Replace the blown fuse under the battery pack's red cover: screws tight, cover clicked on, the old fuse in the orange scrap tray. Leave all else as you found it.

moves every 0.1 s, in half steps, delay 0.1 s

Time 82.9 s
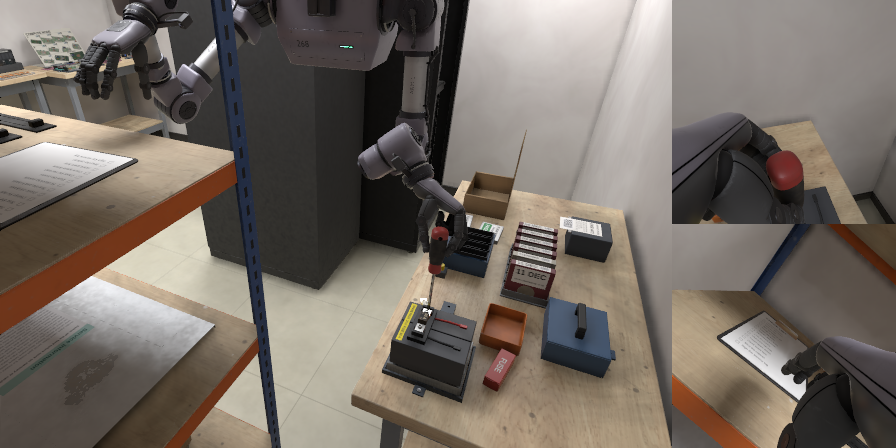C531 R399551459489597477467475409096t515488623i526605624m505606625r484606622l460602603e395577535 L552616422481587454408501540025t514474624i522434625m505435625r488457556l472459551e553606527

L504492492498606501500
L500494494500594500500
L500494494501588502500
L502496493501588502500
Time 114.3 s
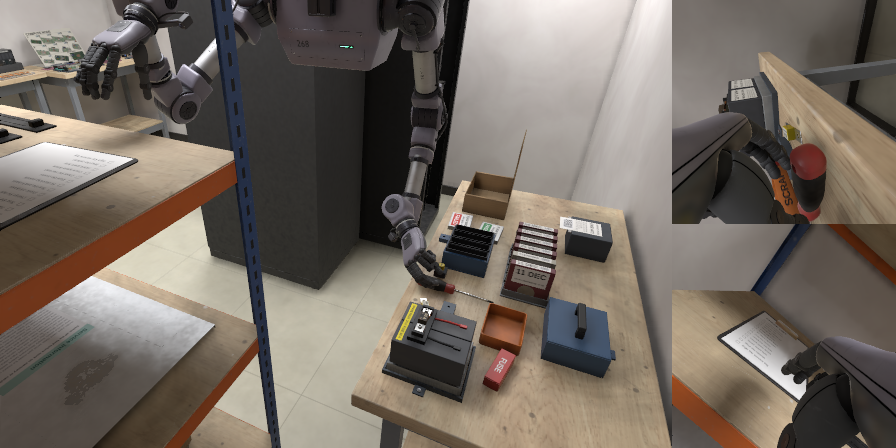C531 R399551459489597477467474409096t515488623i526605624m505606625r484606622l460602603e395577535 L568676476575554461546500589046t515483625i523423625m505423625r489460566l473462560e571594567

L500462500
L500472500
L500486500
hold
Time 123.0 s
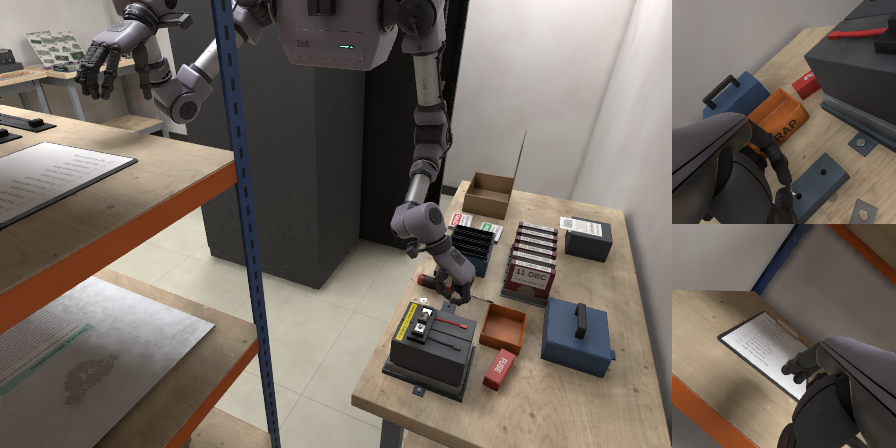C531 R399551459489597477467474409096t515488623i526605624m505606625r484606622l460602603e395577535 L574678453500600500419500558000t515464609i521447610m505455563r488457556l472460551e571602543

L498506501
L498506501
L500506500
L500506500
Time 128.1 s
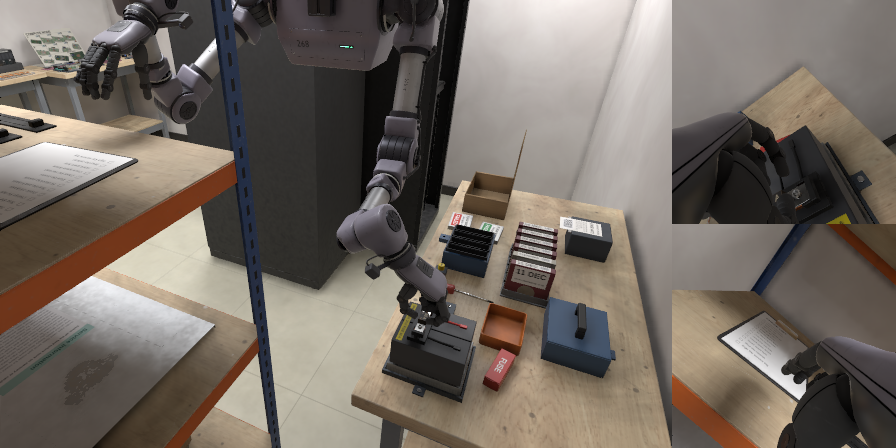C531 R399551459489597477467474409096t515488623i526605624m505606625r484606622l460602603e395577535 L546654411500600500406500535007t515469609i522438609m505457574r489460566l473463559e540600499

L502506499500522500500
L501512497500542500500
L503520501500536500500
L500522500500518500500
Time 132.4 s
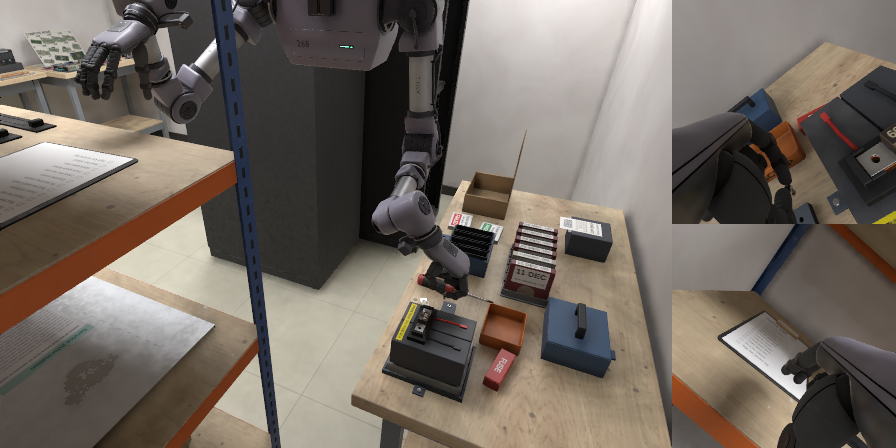C531 R399551459489597477467475409096t515488623i526605624m505606625r484606622l460602603e395577535 L566663440501600500410500544000t514464609i521447610m505455563r488457556l472460551e562605530

L516566522500518500500
L508552512498510501500
L503530503
hold
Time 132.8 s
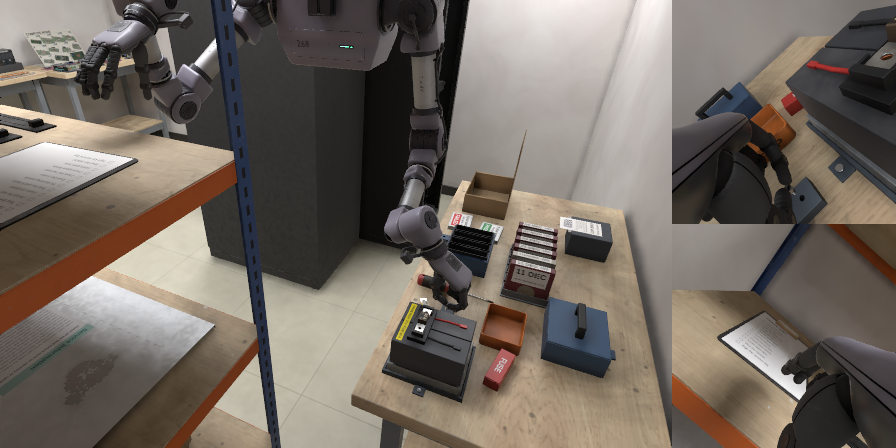C531 R399551459489597477467475409096t515488623i526605624m505606625r484606622l460602603e395577535 L570677445501600500418500558000t514464609i521447610m505455563r488457556l472460551e566604536

hold
hold
hold
L500504500t504489494
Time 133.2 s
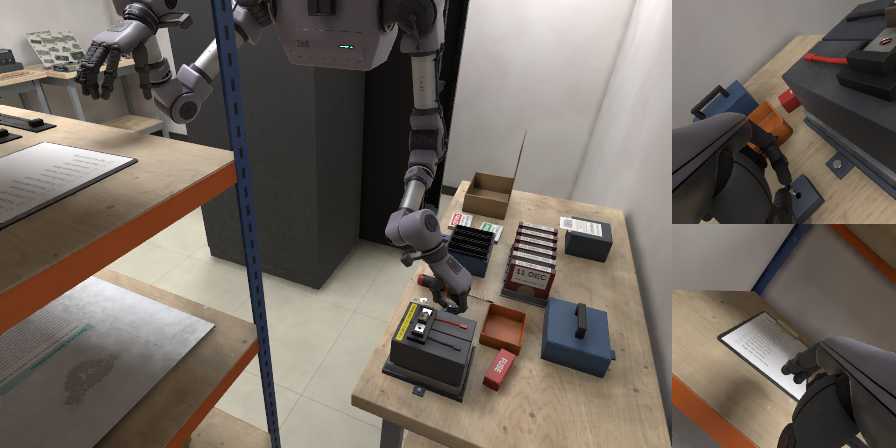C531 R399551459489597477467474409096t515488623i526605624m505606625r484606622l460602603e395577535 L570678445500600500419500558000t514464609i521447610m505455563r488457556l472460551e566604536

L500508500
L500510500
L500508500
L500508500
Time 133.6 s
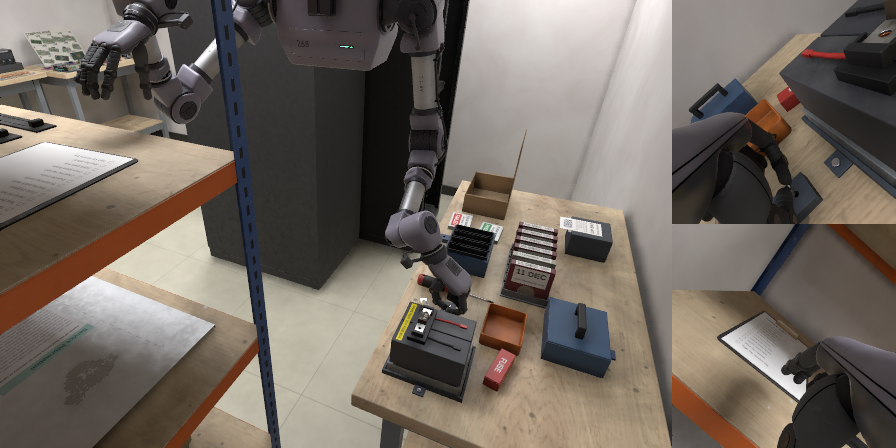C531 R399551459489597477467474409096t515488623i526605624m505606625r484606622l460602603e395577535 L570680445500600500419500558000t515464609i521447610m505455563r488457556l472460551e566604536

L500506500
L500504500
hold
hold
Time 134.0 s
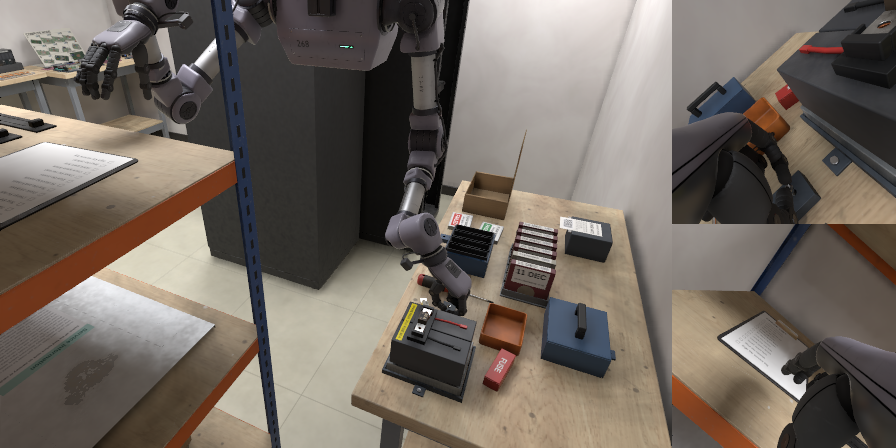C531 R399551459489597477467474409096t515488623i526605624m505606625r484606622l460602603e395577535 L570681445500600500419500558000t515464609i521447610m505455563r488457556l472460551e565604535

hold
L500504500
L500508500
L500510500
L500508500
hold
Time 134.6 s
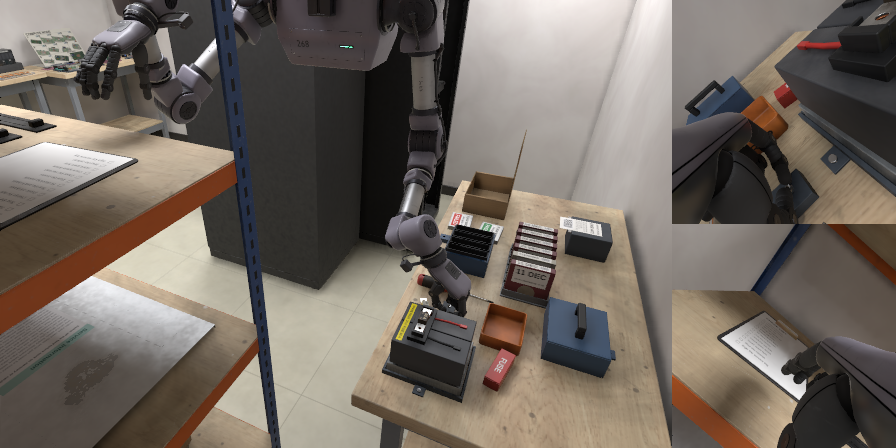C531 R399551459489597477467474409096t515488623i526605624m505606625r484606622l460602603e395577535 L570682445500600500419500558000t515464609i521447610m505455563r488457556l472460551e565604535

hold
hold
Lt501494497i499505497
Lt499500500i500501500
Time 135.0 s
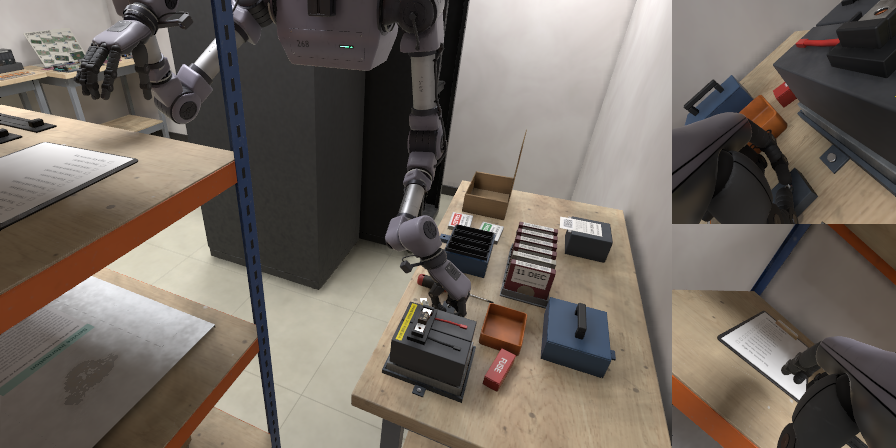C531 R399551459489597477467474409096t515488623i526605624m505606625r484606622l460602603e395577535 L570683445500600500419501558000t515464609i521447610m505455563r488457556l472460551e565604535

Lt500501500i500499500
hold
Lt500502500i500498500
Lt500504500i500494500m500501504r500501504l500501503
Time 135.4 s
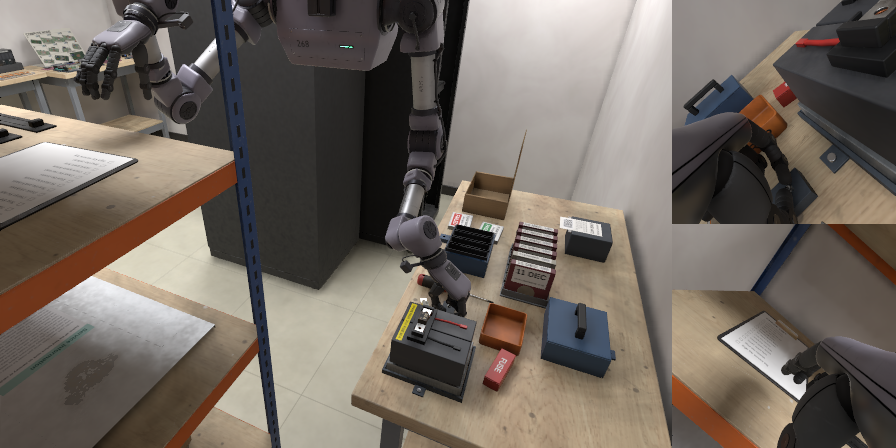C531 R399551459489597477467474409096t515488623i526605624m505606625r484606622l460602603e395577535 L570683445500600500419500558000t515465609i521446610m505455563r488457556l472460551e565604535

Lt500507500i501492500m500502507r500501505l501502505
Lt500508501i501491500m500501508r500501505l501502507
Lt500505500m500500506r500501505l500501505
Lt500501500m500500505r500501505l500500504
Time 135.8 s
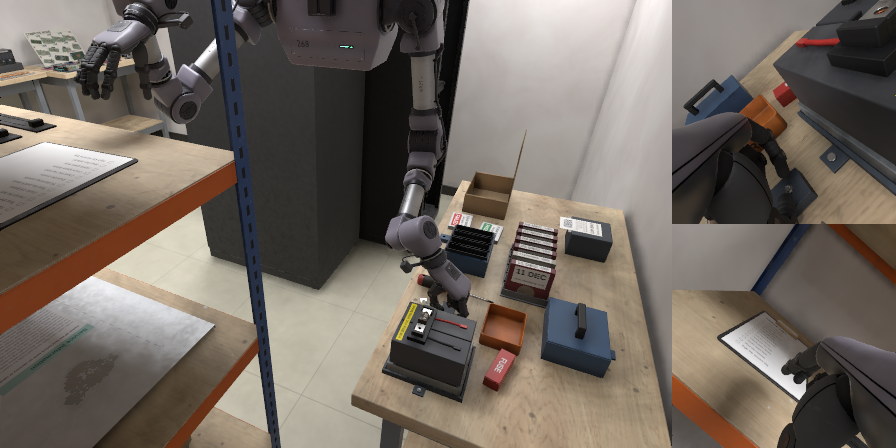C531 R399551459489597477467474409096t515488623i526605624m505606625r484606622l460602603e395577535 L570683445500600500419500558009t515471609i522438610m505457569r488458560l473462555e565604535

Lr500501504
hold
L500498500
L500494500
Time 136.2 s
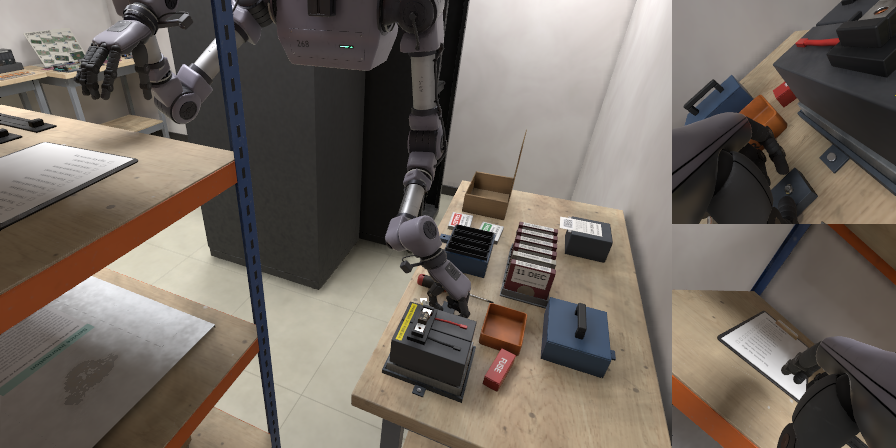C531 R399551459489597477467474409096t515488623i526605624m505606625r484606622l460602603e395577535 L570683445500600500419500558011t515472609i522435610m505457574r489460565l473462559e565604535

L500488500
L500478500
L496462495502498499500
L489444487502494499500
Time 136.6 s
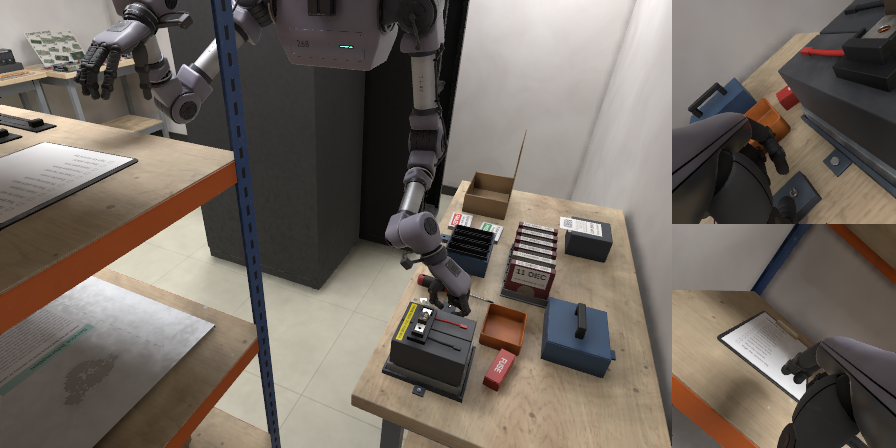C531 R399551459489597477467474409096t515488623i526605624m505606625r484606622l460602603e395577535 L570679445500600500419500558011t515472609i522435610m505457574r489460566l473462559e565604536

L477426468500488500500
L459410446500480500500
L446410429500472500500
L438412419500468500500
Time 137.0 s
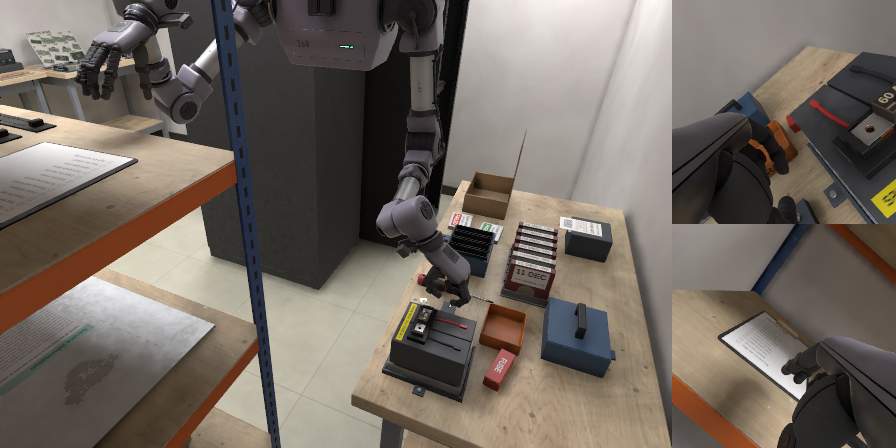C531 R399551459489597477467474409096t515488623i526605624m505606625r484606622l460602603e395577535 L564664437500600500413500549011t515472609i522435610m505457574r489460566l473462559e562605531

L438426417500468500500
L438444419500468500500
L449474434502474499500
L465504457502482499500
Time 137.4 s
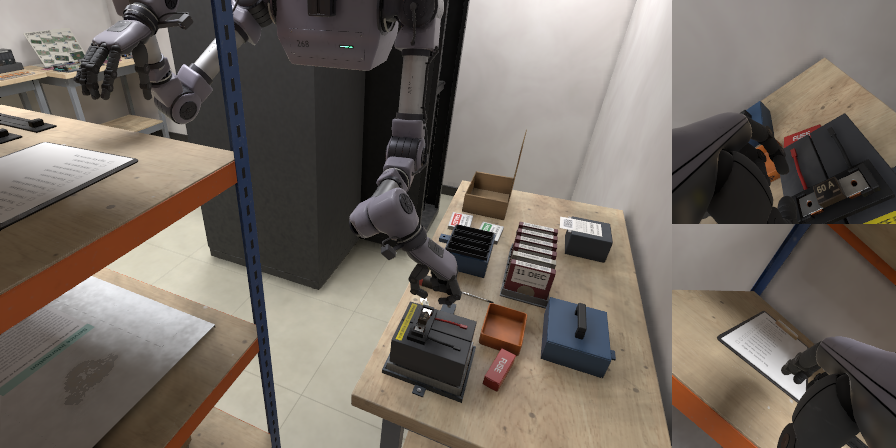C531 R399551459489597477467474409096t515488623i526605624m505606625r484606622l460602603e395577535 L552650421500600500404500527011t515472609i522435610m505457574r489460566l473462559e547604511

L483518480500490500500
L493514492
hold
hold
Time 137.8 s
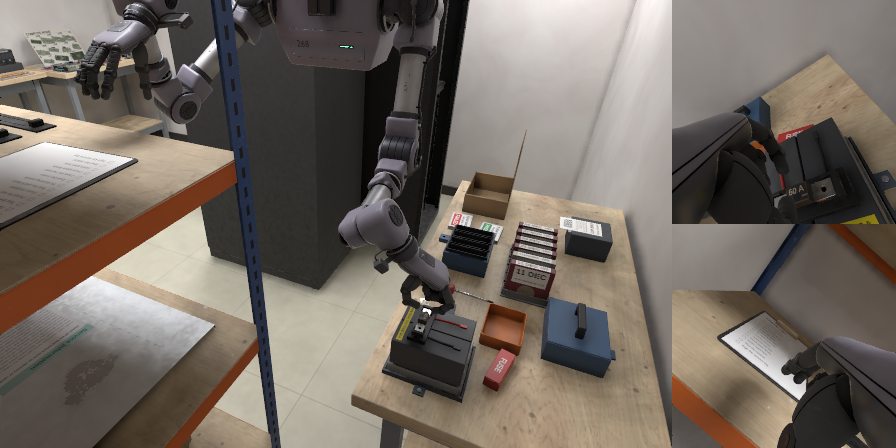C531 R399551459489597477467474409096t515488623i526605624m505606625r484606622l460602603e395577535 L548652417500600500402500521011t515472609i522435610m505457574r489460566l473462559e541601502

hold
hold
L500516500t500502500i500498500
L500532500
L501536502
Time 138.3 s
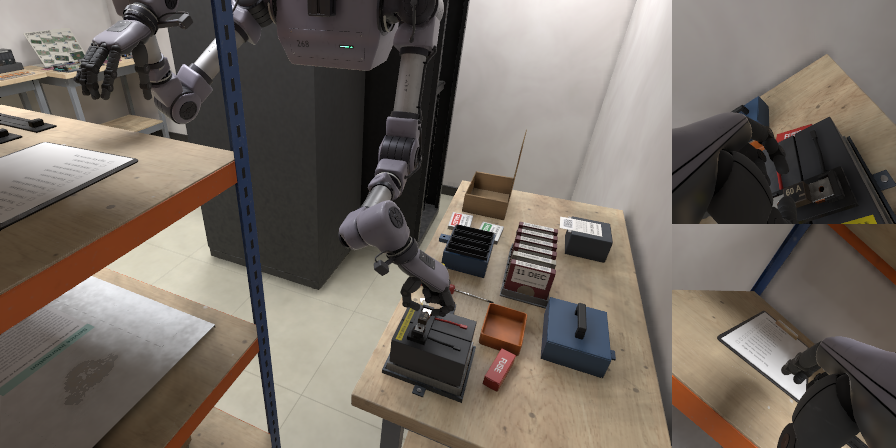C531 R399551459489597477467474409096t515488623i526605624m505606625r484606622l460602603e395577535 L548654416500600500402500521012t515473609i523434610m505457574r489460566l473462559e541601502

L501528502
L500516500
L500506500
hold
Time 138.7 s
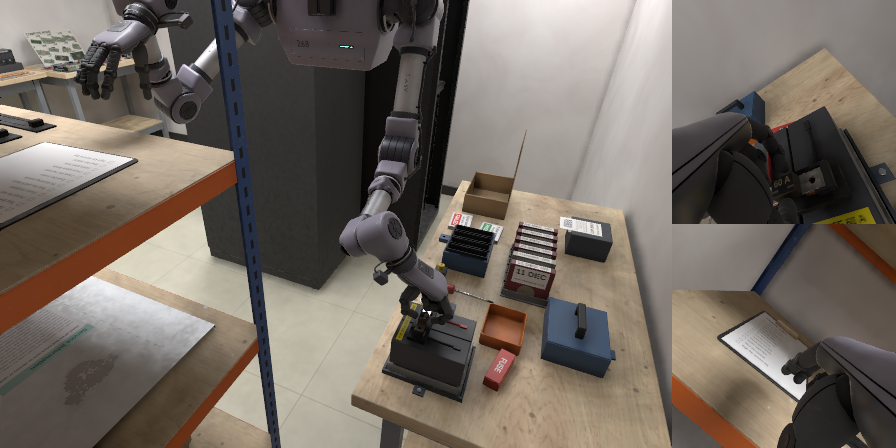C531 R399551459489597477467474409096t515488623i526605624m505606625r484606622l460602603e395577535 L548659417500600500402500521014t515474609i523433610m505457574r489460566l473462559e541601502

hold
Lt500497500i500502500
Lt500494500i499506500
hold
Li499506499
Lt500503499i499506499
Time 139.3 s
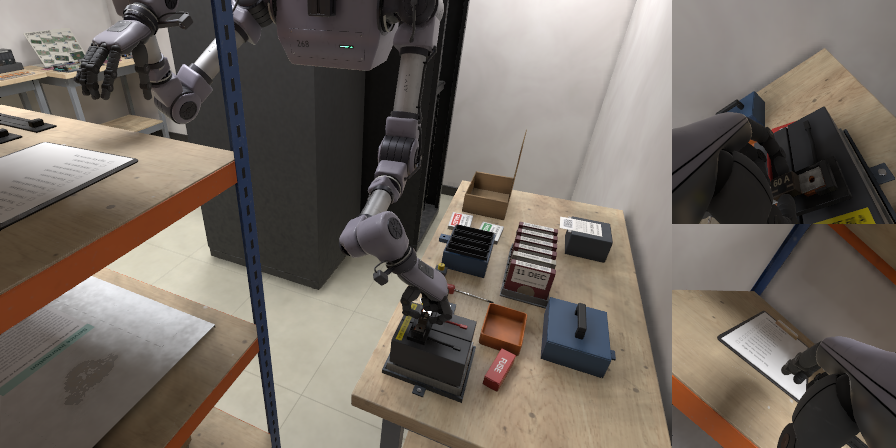C531 R399551459489597477467474409096t515488623i526605624m505606625r484606622l460602603e395577535 L548659417500600500402500521007t515469609i522438610m505457574r489460566l473462559e541601502

Li500502499
Lt501499498i500503498m500500499r500500499l500500499
Lt501494498i500503498m500500497r500500497l500500497
Li500505497
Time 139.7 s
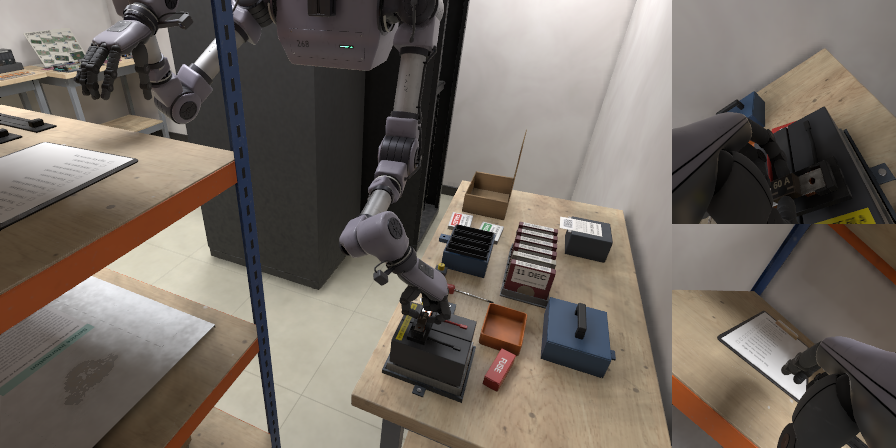C531 R399551459489597477467474409096t515488623i526605624m505606625r484606622l460602603e395577535 L549659417500600500402500521008t515472608i522441609m505457574r489460565l473462559e541601502

L500496500t501493498i500507497m500500497r500500497
L500494500m500500497r500500497l500500498
L500488500m500500497l500500498
L503482501500502500500m500500497r500500497l500500498
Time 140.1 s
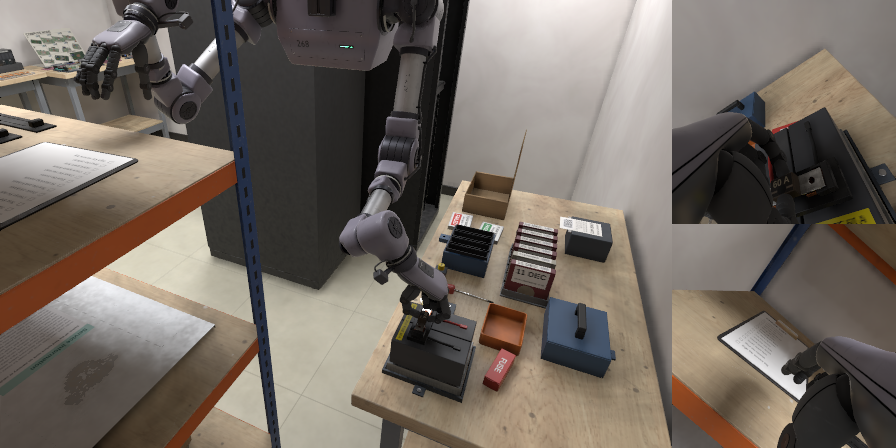C531 R399551459489597477467474409096t515488623i526605624m505606625r484606622l460602603e395577535 L548658417500600500402500521006t515470608i522442609m505457570r489460562l473462556e541601502

L516474503500514500500m500500497r500499497l500499498
L532474509500532500500
L559484519500554500500m500500497r500499498l500499498
L579496525500572500500
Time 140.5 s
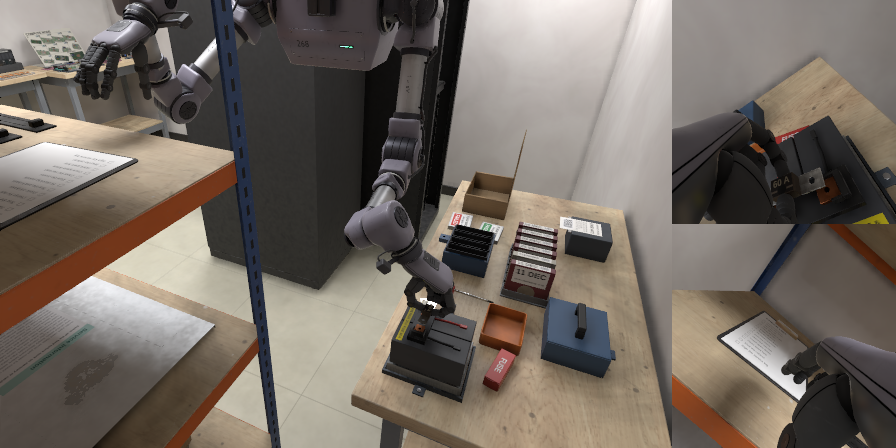C531 R399551459489597477467474409096t515488623i526605624m505606625r484606622l460602603e395577535 L552654417500600500405500532006t515470608i522442609m505457566r488459558l473461554e545602506

L596506530500588500500
L598512531500594500500m500499498r500499499l500499498
L592518531500590500500
L590524530500586500500
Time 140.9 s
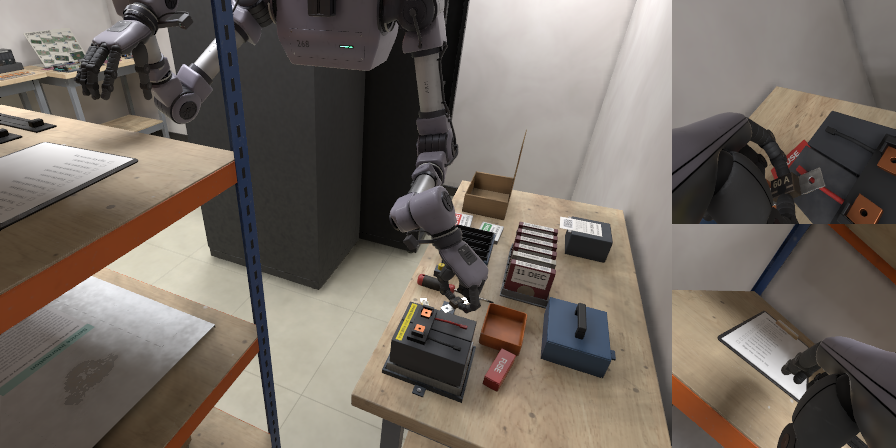C531 R399551459489597477467475409096t515488623i526605624m505606625r484606622l460602603e395577535 L569654423501600501438500579006t515470608i522442609m505456564r488458557l472461552e573602522

L582526526499578503500
L577528524499574503500
L567528520501564502500
L556526516501552502500
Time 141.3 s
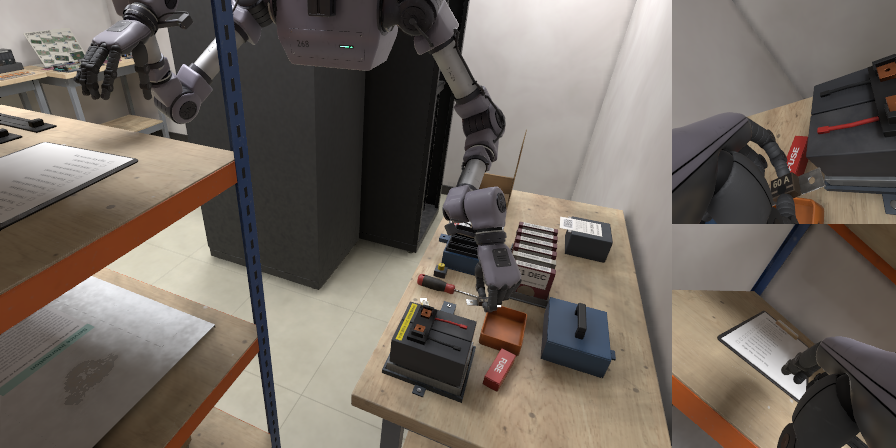C531 R399551459489597477467475409096t515488623i526605624m505606625r484606622l460602603e395577535 L586660429501600500492500600006t515470608i522442609m505456563r488457556l472460551e603587529

L544522513501540502500
L540522512500534500500
L535522510500528500500
L528522508500526500500
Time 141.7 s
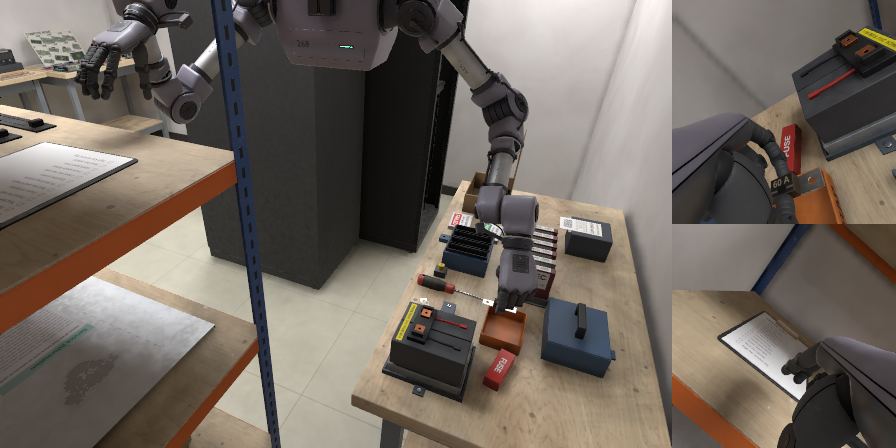C531 R399551459489597477467474409096t515488623i526605624m505606625r484606622l460602603e395577535 L596665432500600500524499597006t515470608i522442609m505456563r488457556l472460551e613579526

L523520505500522500500
L521520506500520500500
L519522507500518500500
L516522503500514500500
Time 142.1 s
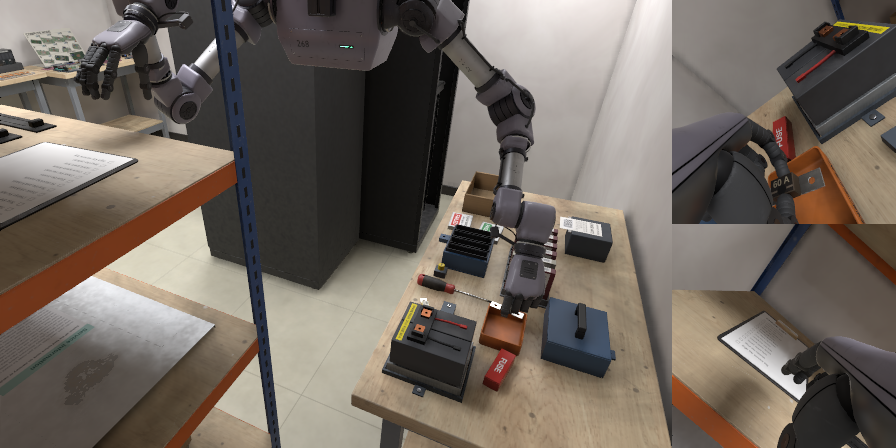C531 R399551459489597477467474409096t515488623i526605624m505606625r484606622l460602603e395577535 L601669433500600500539500592006t515470608i522442609m505456563r488457556l472460551e615576523

L509524503500510500500
L505522503
L503514501
L502506499500502500500
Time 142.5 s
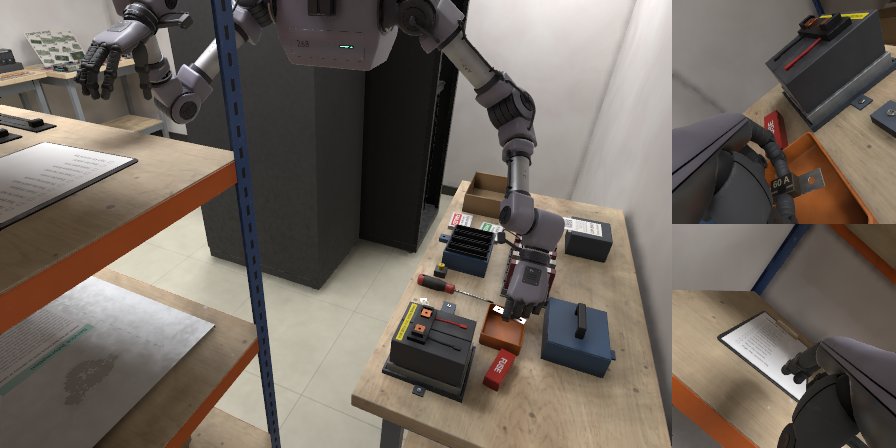C531 R399551459489597477467474409096t515488623i526605624m505606625r484606622l460602603e395577535 L604674434500600500546500589006t515470608i522442609m505456563r488457556l472460551e613577520

L500500500
hold
hold
hold
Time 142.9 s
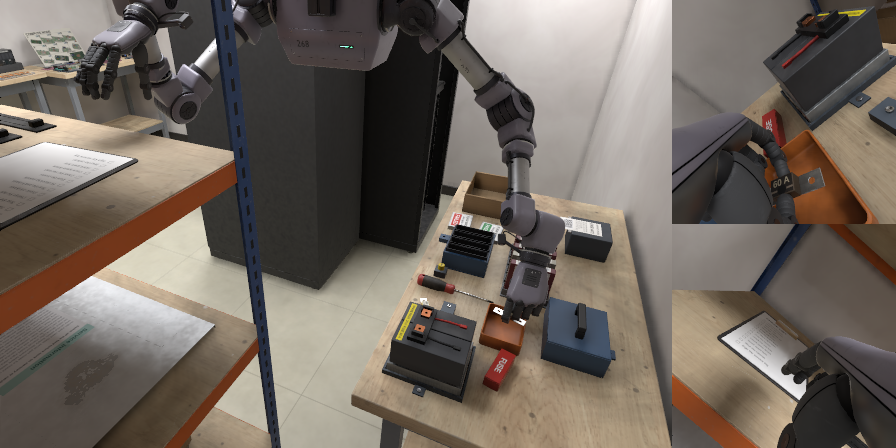C531 R399551459489597477467474409096t515488623i526605624m505606625r484606622l460602603e395577535 L604675434500600500547500588006t515470608i522442609m505456563r488457556l472460551e613578520

L494514500500508500500
L489530499498514501500
L489542499
L496544499500504500500
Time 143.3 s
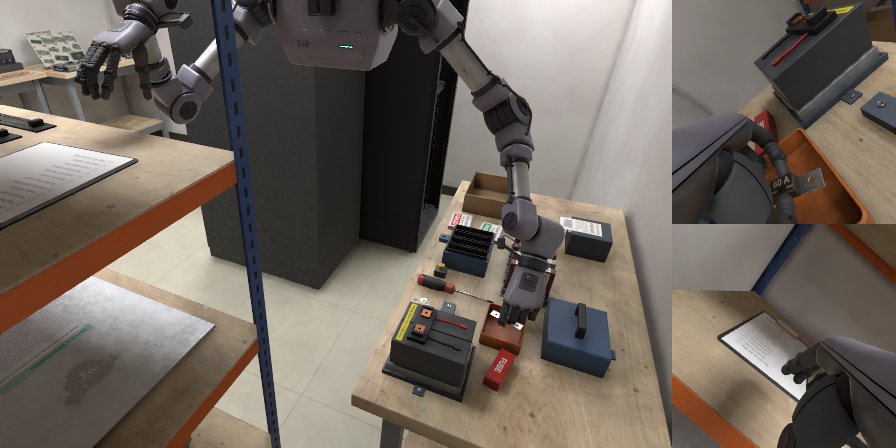C531 R399551459489597477467474409096t515488623i526605624m505606625r484606622l460602603e395577535 L602679434500600499552501585006t515470608i522442609m505456563r488457556l472460551e611580518

L500538500
L500526500
L501514502
L500506500
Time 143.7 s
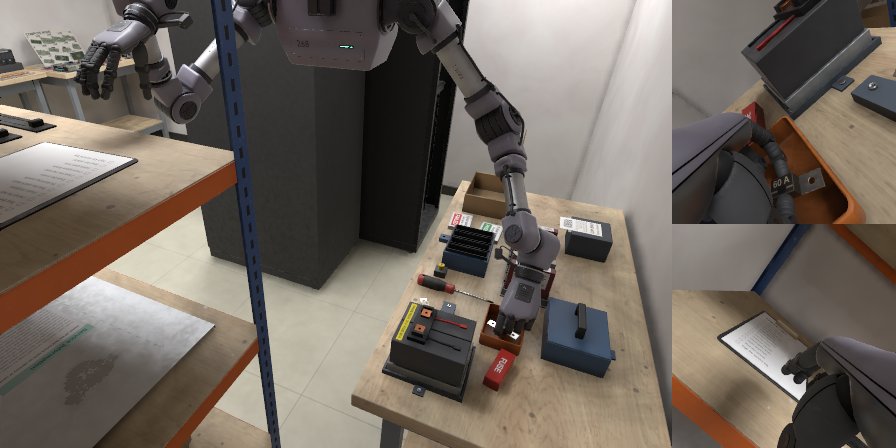C531 R399551459489597477467474409096t515488623i526605624m505606625r484606622l460602603e395577535 L602686434500600499553501585006t515470608i522442609m505456563r488457556l472460551e605584514

hold
hold
Lt500496499i499505497
Lt500499500i500502499
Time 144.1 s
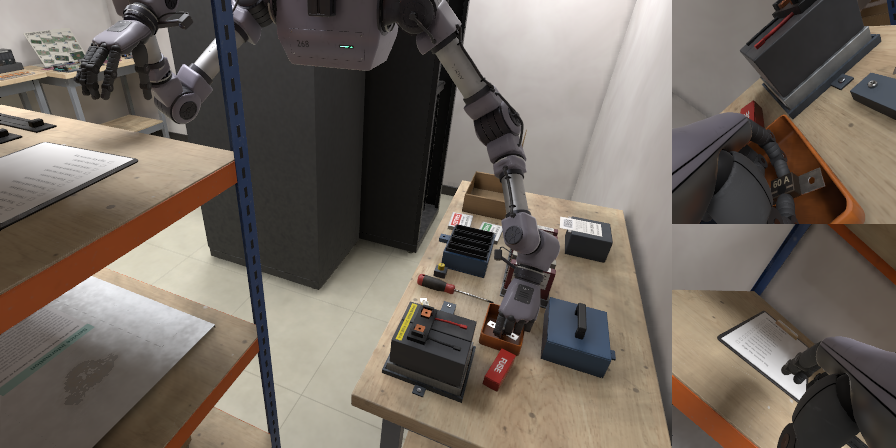C531 R399551459489597477467474409096t515488623i526605624m505606625r484606622l460602603e395577535 L602686434500600499553501585006t515470608i522442609m505456563r488457556l472460551e604585514

Lt500501500i500499500
hold
Lt500501500i500499500
Li500499500
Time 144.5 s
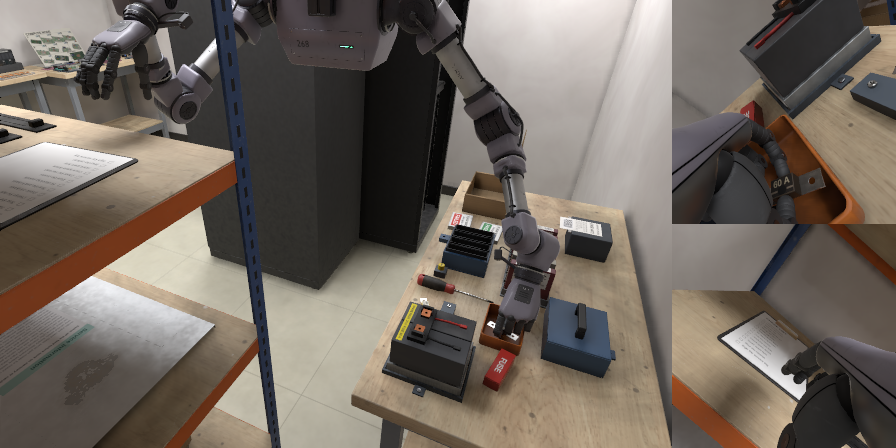C531 R399551459489597477467474409096t515488623i526605624m505606625r484606622l460602603e395577535 L602686434500600499553501585008t515471608i522441610m505456563r488457556l472460551e604585514

Lt500503500i500497500
Lt500503500i500497500
Li500496500m500501502r500501502l500501502
Lt501500500i500497500m500501506r500501505l500501504
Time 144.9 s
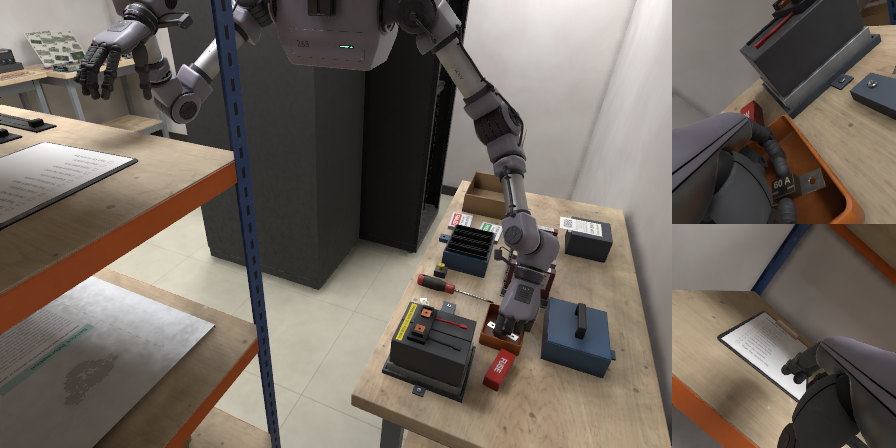C531 R399551459489597477467474409096t515488623i526605624m505606625r484606622l460602603e395577535 L602686434500600499553501585013t515474608i522438610m505456563r488457556l472460551e604585514

L500498500t501498500m500501509r500501505l501502506
L500494500m500501507r500501506l500502505
L500486500m500500505r500501505l500501504
L502474499m500499503r500501504l500500503
